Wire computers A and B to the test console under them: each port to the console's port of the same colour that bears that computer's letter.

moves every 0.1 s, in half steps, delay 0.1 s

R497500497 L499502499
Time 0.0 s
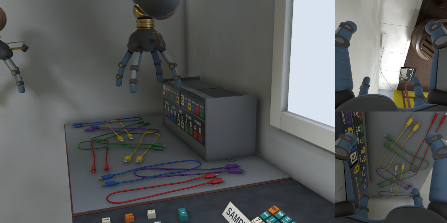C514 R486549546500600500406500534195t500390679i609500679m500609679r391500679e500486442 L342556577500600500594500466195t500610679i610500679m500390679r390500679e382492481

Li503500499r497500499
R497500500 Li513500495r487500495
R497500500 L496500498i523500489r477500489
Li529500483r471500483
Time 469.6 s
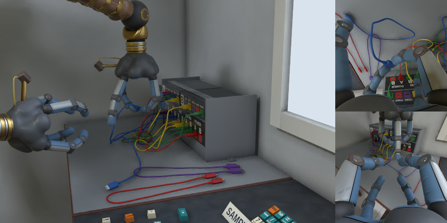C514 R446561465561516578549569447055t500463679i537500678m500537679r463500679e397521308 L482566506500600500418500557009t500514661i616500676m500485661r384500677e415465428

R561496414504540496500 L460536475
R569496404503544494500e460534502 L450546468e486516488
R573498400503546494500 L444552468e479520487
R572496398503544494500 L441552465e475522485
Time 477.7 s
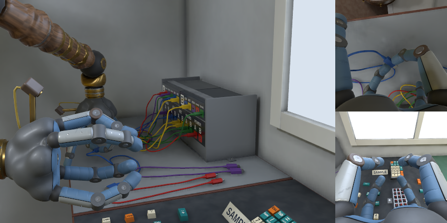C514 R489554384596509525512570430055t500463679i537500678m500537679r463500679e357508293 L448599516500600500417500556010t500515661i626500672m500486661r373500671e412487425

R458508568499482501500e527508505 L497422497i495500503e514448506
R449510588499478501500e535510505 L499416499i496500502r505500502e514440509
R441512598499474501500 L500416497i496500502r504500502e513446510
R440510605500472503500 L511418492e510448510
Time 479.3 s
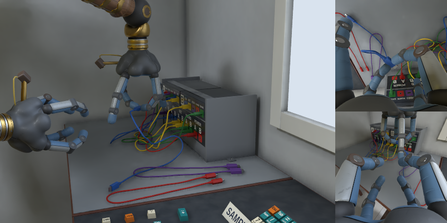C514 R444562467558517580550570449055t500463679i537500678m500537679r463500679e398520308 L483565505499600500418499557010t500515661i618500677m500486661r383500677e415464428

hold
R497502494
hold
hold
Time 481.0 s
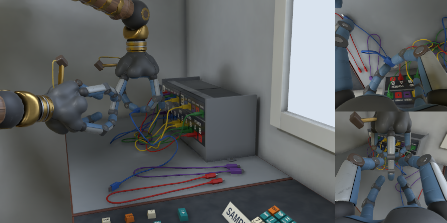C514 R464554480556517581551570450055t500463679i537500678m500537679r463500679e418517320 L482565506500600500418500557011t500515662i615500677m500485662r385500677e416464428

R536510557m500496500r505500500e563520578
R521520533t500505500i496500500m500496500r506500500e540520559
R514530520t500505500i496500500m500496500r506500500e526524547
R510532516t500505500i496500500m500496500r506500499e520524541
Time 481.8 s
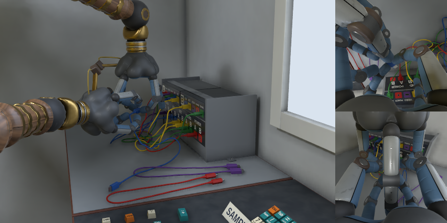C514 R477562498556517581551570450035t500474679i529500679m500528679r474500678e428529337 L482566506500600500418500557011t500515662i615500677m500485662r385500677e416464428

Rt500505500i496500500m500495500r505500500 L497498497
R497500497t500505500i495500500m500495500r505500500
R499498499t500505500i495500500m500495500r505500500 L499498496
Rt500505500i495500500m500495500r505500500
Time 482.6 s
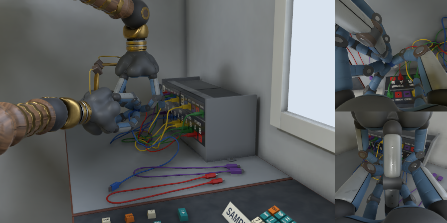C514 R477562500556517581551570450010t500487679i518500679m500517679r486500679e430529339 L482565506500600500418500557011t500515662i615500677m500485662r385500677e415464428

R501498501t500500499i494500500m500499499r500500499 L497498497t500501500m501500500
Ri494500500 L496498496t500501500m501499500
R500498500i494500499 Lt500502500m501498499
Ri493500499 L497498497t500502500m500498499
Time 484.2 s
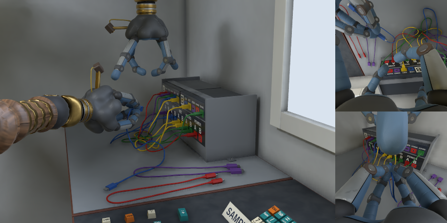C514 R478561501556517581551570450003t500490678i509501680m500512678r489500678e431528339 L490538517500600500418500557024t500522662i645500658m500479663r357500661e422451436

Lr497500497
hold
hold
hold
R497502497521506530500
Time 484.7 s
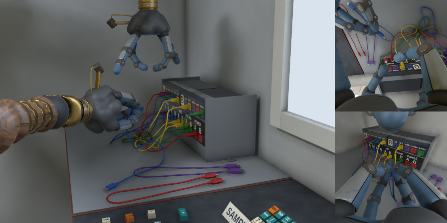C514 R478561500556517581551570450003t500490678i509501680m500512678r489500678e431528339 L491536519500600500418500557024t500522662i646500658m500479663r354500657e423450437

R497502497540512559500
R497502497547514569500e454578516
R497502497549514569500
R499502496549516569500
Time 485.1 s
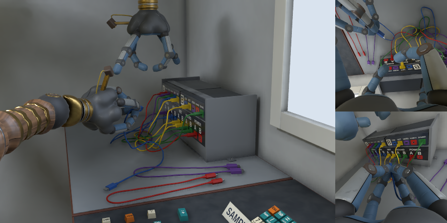C514 R478561501556517581519592467003t500490678i509501680m500512678r489500678e422539339 L491536519500600500418500557024t500522662i646500657m500479663r354500657e423450437

R499502496547516569500
R499500499547514569500
R499502499548514568500
R497502497547514566500
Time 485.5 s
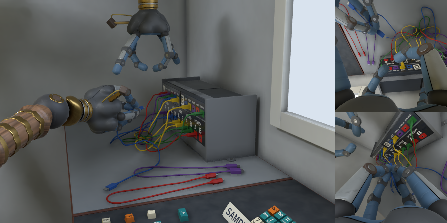C514 R478561501556517581466594503003t500490678i509501680m500512678r489500678e409553341 L491536519500600500418500557024t500522662i646500657m500479663r354500657e423450437

R497502497543514562500e461554543
R497500497526510539500
R497500497510504513500
hold
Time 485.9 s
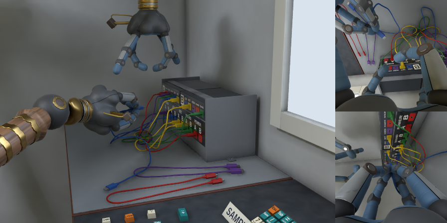C514 R478561500556517581433567532003t500490678i509501680m500512678r489500678e399563345 L491536519500600500418500557024t500522662i646500657m500479663r354500657e423450437

hold
hold
hold
Re532490511
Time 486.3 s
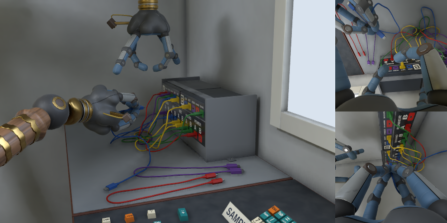C514 R478561500557517581432566534003t500490678i509501680m500512678r489500678e398564346 L491536519500600500418500557024t500522662i646500657m500479663r354500657e423450437

Re549474502
Re555466500
Re557462501
Re558460503
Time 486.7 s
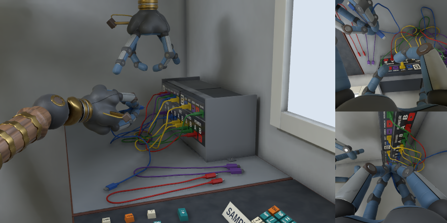C514 R478561500557517581432566533003t500490678i509501680m500512678r489500678e404559343 L491536519500600500418500557024t500522662i646500657m500479663r354500657e423450437

Re559458504
Re561456506
Re562454507
Re563450511
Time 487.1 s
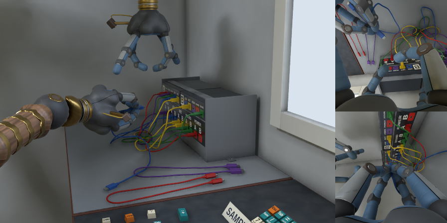C514 R478561500557517581432566533003t500490678i509501680m500512678r489500678e412550340 L491536519500600500418500557024t500522662i646500657m500479663r354500657e423450437

Re565446513
Re565444516 L497500497
Re566440520
Re567436521
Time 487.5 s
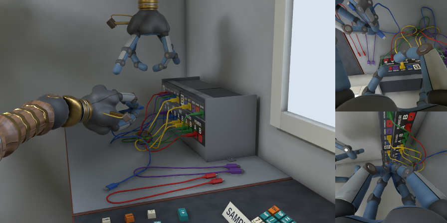C514 R478561500556517581432566533003t500490678i509501680m500512678r489500678e422539339 L491536519500600500418500557024t500522662i646500657m500479663r354500657e423450437

Re567434527
Re569430531
R500500497e569426537
Re568424542
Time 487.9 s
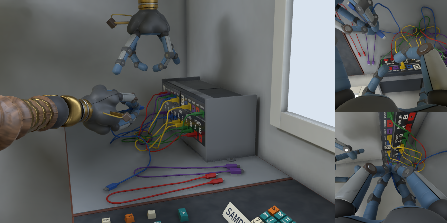C514 R478561500556517581432566533003t500490678i509501680m500512678r489500678e433526340 L491536519500600500418500557024t500522662i646500657m500479663r354500657e423450437

Re567422547
Re565420554
Re561420558
Re544444549
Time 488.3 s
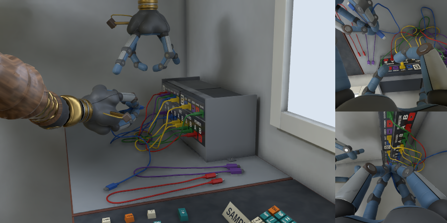C514 R478561500556517581432566533003t500490678i509501680m500512678r489500678e443510345 L491536519500600500418500557024t500522662i646500657m500479663r354500657e423450437

R497500497500500500500
hold
R499502496
hold
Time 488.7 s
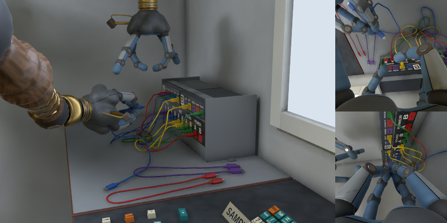C514 R478561500556517581432566533003t500490678i509501680m500512678r489500678e447503348 L491536519500600500418500557024t500522662i646500657m500479663r354500657e423450437

hold
R495502513500508497500 L501486507
R491506531502518496500 L505470520
R483510555502532493500e533570624 L513458543
R479512573502544490500e528600662 L521458563
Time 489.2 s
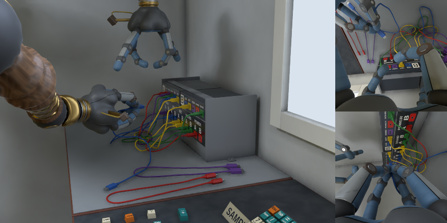C514 R478561504561516577435566538003t500490678i509501680m500512678r489500678e449507353 L491533521500600500418500557024t500522662i646500657m500479663r354500657e424448438

R477514580499546490500 L525482573
R476516576499546490500 L524508574500498500500e575502578
R480514572502546490500 L523522570
R496516573502544490500 L523528570501498499500
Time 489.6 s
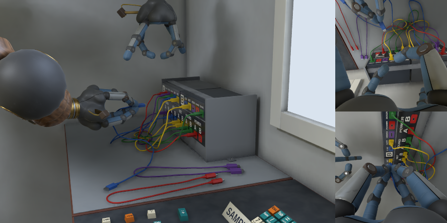C514 R475564520583511554455571555003t500490678i509501680m500512678r489500678e451528385 L497529536499600500417500556024t500522662i646500657m500479663r354500657e435446449

R518516574500540492500e450572662 L523534570501496499500
R544516558500526494500e454554611 L519530557
R564514538500512497500e476522562 L512522538500498497500
R573510524e498496541 L504512516
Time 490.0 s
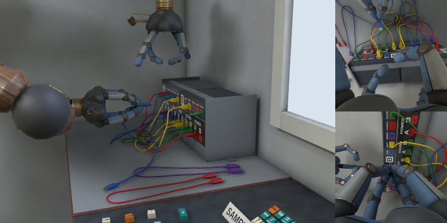C514 R480567534595506530476573564003t500490678i509501680m500512678r489499678e442544412 L502535551499600499416500555024t500522662i646500657m500479663r354500657e445451460

R570506518e505484537
R556504515
R541504511 L499498499
R523504506
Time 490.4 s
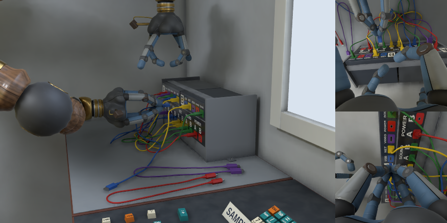C514 R495569539596505528477573565003t500490678i509501680m500512678r489499678e443543416 L503537554500600500416500554024t500522662i646500657m500479663r354500657e447451462

hold
L497500497
hold
hold
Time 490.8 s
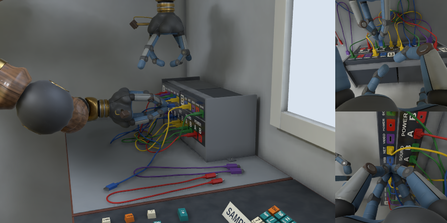C514 R498569540596505528477573565003t500490678i509501680m500512678r489499678e443542417 L503537554500600500416500554024t500522662i646500657m500479663r354500657e447451462

hold
R513502502504498499500
R528502506511496497500
R531502506511494497500
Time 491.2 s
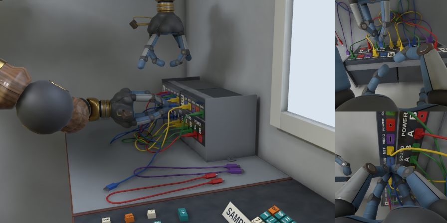C514 R500569541596504529477571566003t500490678i509501680m500512678r489499678e443542417 L503537554500600500416500554024t500522662i646500657m500479663r354500657e447451462

R525504506510494499500
R517502503
R510502502
R507500502
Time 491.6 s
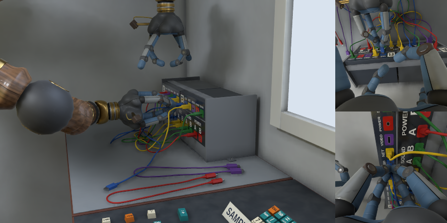C514 R506570543595501532475567570003t500490678i509501680m500512678r489499678e443542417 L503537554500600500416500554024t500522662i646500657m500479663r354500657e447451462

R508500500
R511498500
R513498499
R513498499
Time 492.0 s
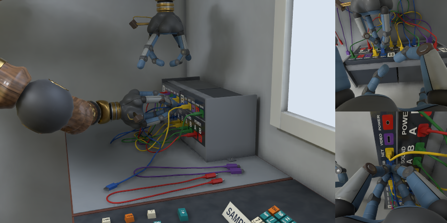C514 R506570543594502533475567570003t500490678i509501680m500512678r489499678e443542417 L503537554500600500416500554024t500522662i646500657m500479663r354500657e447451462

hold
hold
R517498498513502502500t500511494i478499486m499484490r517501490
R521498496521502505500t500517489i469499478m499475483r525501483
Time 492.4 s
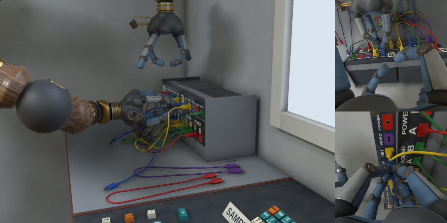C514 R507570544594502533475566570003t500490678i509501680m501512678r489500678e443542417 L503537554500600500416500554024t500522662i646500657m500479663r354500657e447451462

R521498496506500500500t500516489i468499477m499474482r527501482e504490527
R518498496485500495500
R520498498475502491500i468499477r527501482
R520496498475502491500
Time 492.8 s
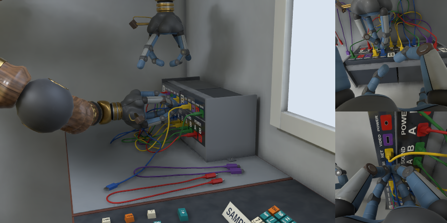C514 R507570543594501533474567570000t500492677i508501680m501511677r489499677e444541417 L503537554500600500416500554024t500522662i646500657m500479663r354500657e447452463

R523498498494502497500
R523498498514502503500
R518500496513502505500
hold
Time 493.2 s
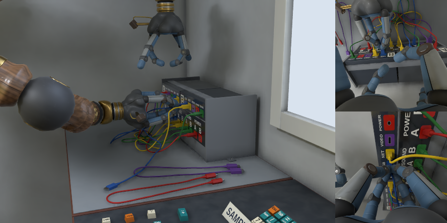C514 R508570544594501533475568569000t500492677i508501680m501511677r489499677e444541417 L503537554500600500416500554024t500522662i646500657m500479663r354500657e447452463

R518498496503502500500
hold
hold
R523498498
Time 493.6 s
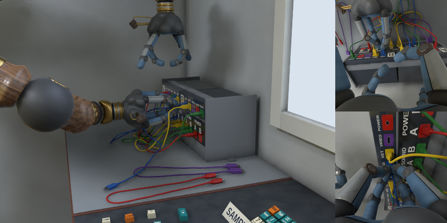C514 R508570544594501533475567570000t500492677i508501680m501511677r489499677e444541417 L503537554500600500416500554024t500522662i646500657m500479663r354500657e447452463

R527498499
R531498498
R535498499
hold
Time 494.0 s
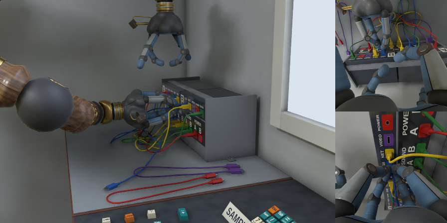C514 R508570544594501533474567570000t500492677i508501680m501511677r489499677e444541417 L503536554500600500416501554024t500522662i646500657m500479663r354500657e447452463

hold
R540496498
R544496500
hold
R544496500
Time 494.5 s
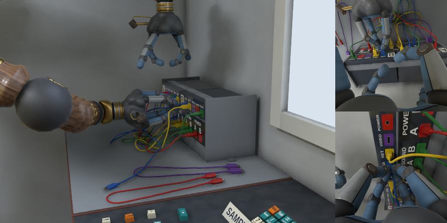C514 R508570544594501534474567570000t500492676i508501680m501511677r489499677e444541417 L503536554500600500416501554024t500522662i646500657m500479663r354500657e447452463

hold
hold
R537496498
R533496496
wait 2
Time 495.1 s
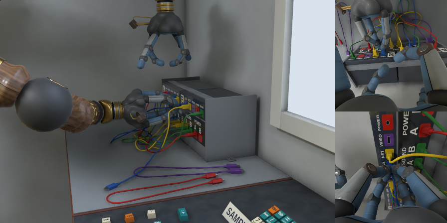C514 R508570544594502533474567570000t500492676i508501680m501511677r489499677e444541417 L503537554500600500416500554024t500522662i646500657m500479663r354500657e447452463

hold
hold
hold
hold
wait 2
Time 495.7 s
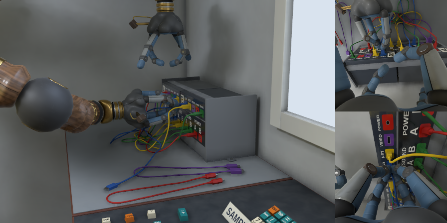C514 R508570544594502533474567570000t500492676i508501680m501511677r489499677e444541417 L503537554500600500416500554024t500522662i646500657m500479663r354500657e447452463

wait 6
R526498495
R517498492
R510498490
R503498489t500515490i469499477m499475483r526501482
R500498489t500505495i482499486m499487490r515501489
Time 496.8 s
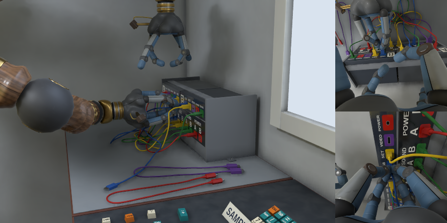C514 R508570544594502533474567570000t500492676i508501680m501511677r489499677e444541417 L503537554500600500416500554024t500522662i646500657m500479663r354500657e447452463

Rt500486500i508499496m499509498r492501498
R500498492t500474503i527499500m499525502r476501502
R496498493t500472504i531499501m499527503r473501503e501492527
R493498496t500483502i524500502
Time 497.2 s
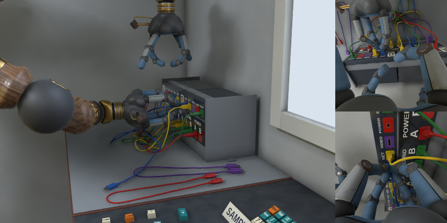C514 R509569542595501532475567570020t500479677i515500676m500519675r482500676e444542416 L504537554500600500416500554024t500522662i646500657m500479663r354500657e447451462

R494498497496500498500t500494500i510500501m500508501r491500501 L497500497
R493502496483500494500r498500500
R489502494466500488500
R483500494447500482500
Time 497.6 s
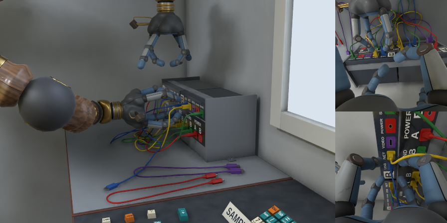C514 R508569542595501532477571566055t500463679i538500679m500538678r462500679e445540416 L503537554500600500416500554024t500522662i646500657m500479663r354500657e447451462

R480498491433500476500
R478498491426500474500e523446544
R478500491423500474500e522442549
R479498492423500474500e517444550
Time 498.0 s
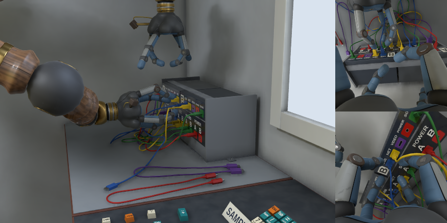C514 R504569541595501532491596525055t500463679i538500679m500538678r462500679e450531419 L503537554500600500416500554024t500522662i646500657m500479663r354500657e447451462

R475498491427500476500i499499499e513448551
R462494486438500479500
R447490482449500482500
R434486477462500486500
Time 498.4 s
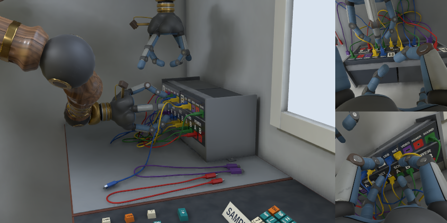C514 R499569539595501533507597476055t500463679i537501679m500538678r462500679e454519424 L503537554500600500416500554024t500522662i646500657m500479663r354500657e447451462

R424484473471502489500
R421484470472502491500
R422486464476498492500 L499502496t500498500m500502500
R432490443482490495500e503508469 L499504484501506499500t500499500m500501499r501500501
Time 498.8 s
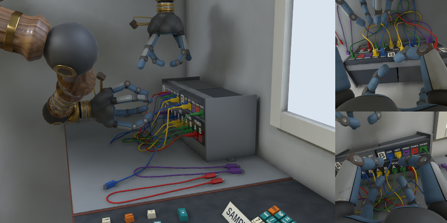C514 R483566533594502533517583447055t500463679i537500678m500538678r462500679e456514426 L503537554500600500416500554024t500522662i646500657m500479663r354500657e447451462

R445494417487482498500e506526411 L498508469501514499500t500497498i497500503m500505497r504500503
R451496394492476500500e514502387 L497514445501522501500t500500501i501500500m501500500r500499500
R454494386493472501500 L499524426501532501500t500499499i499500501m500503499r501500501e493508487
R456494384493470501500 L499532409500540500500t500497498i493500506m500505497r505500505e484510474
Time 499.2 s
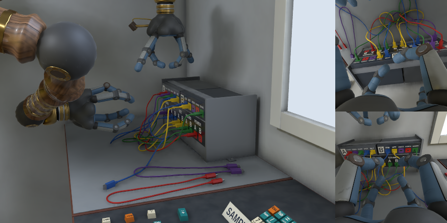C514 R469564518590505544525576440055t500463679i537500678m500538678r462500679e458514408 L503539548500600500422500562019t500520662i645500659m500482661r356500659e444452458

R456496387494472503500 L498536400500546500500t500500501i501500500m500499501r499500499e478512468
R457498392494474503500 L498538397500548500500t500499500i499500500m500501500r501500500e477516467
R460498397494474503500e499432415 L499536401500546500500t500500502i504500496m500498503r496500496e478514471
R467498413494478503500e481466391 L499530415500538500500t500499500i502500498m500501500r498500498e485510481
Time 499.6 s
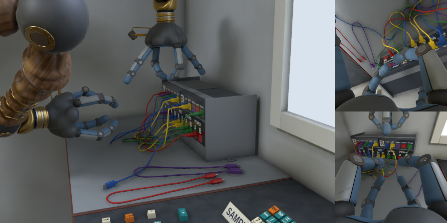C514 R459563494578509561537573442055t500463679i537500678m500538678r462500679e461498385 L503546527500600500447500585017t500519662i643500660m500483661r357500660e435454446

R473500432496482501500e462504365 L499524432500530500500t500501501i503500498m500498502r497500498
R476500443497484503500e442526359 L498520443499526499500t500500501m500499501
R477500444497486503500e431526361 L498520446499524499500
R477498444499486501500e421522368 L497522442500526500500
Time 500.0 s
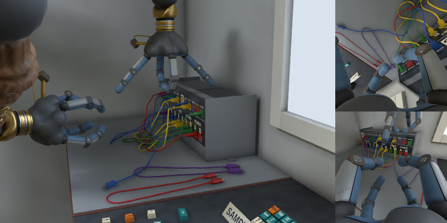C514 R453562479569513571543571444055t500463679i537500678m500538678r462500679e452496355 L503552511500600500470500595018t500519663i646500657m500482663r353500657e428455439

R477498444499484501500e412514376 L497528433500530500500
R477500444497484503500e408506386 L499534426500532500500
R480500447497486503500e417498411 L500554439500526500500
R484498457499488501500e438492438 L501586460500516500500
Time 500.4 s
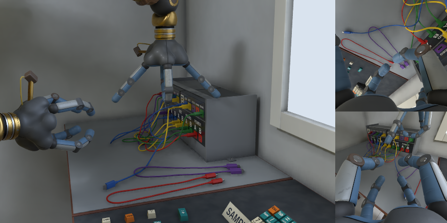C514 R448562467561517577548570447055t500463679i537500678m500538678r462500679e432499325 L503558498500600500492500600017t500518663i646500657m500482663r354500657e422458434

R491500473500490500500e467492468 L499602482500508500500
R496502487e496498496 L499596496
R499502496e514502512 L497572500
Re518504516 L497550500
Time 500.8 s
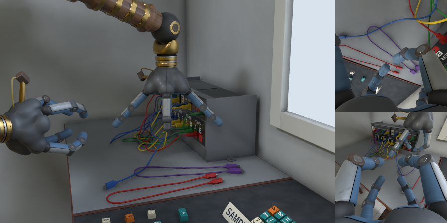C514 R445561461556517581551569449055t500463679i537500678m500538678r462500679e420497314 L504578492499600501500499600017t500518663i646500657m500482663r354500657e424469433

L497526497
L496512496
hold
hold
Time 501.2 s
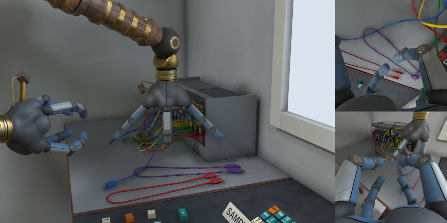C514 R445561462556517581551569449055t500463679i537500678m500538678r462500679e419497314 L503585492500600500500500600017t500518663i646500657m500482663r354500657e424473433

R502502496 L500502500
R509500486500506500500 L499516501500502500500
R518500472501514499500 L497534503
R531500457503522497500e485524493 L494554506499504499500
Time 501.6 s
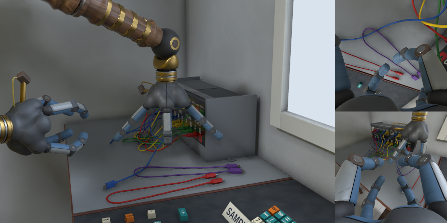C514 R447561460558518580550569448055t500463679i537500678m500538678r462500679e419497314 L503586492500600500501500600017t500518663i646500657m500482663r354500657e425474434

R544498442503532497500e473536490 L493566507
R558498428504540496500 L493562507501504499500
R568498415503546494500 L496550507501504499500e522534520
R570496408503548494500 L497534503e521516519
